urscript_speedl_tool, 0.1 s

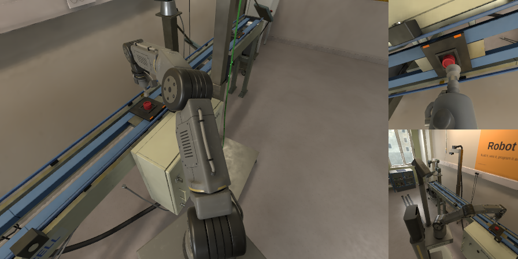R -212 504 659, 0 100 0, -59 0 -81, 40. Base. Head -38 48. Camera 630, 0 74 67, 100 0 0

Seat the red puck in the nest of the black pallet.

speedl(in_tool([0.041, 0.017, -0.033, 0.00, 0.00, 0.00]), a=5)
rq_move(0)
set_base([0.000, 0.000, 0.00])
set_head([0.00, 0.00])
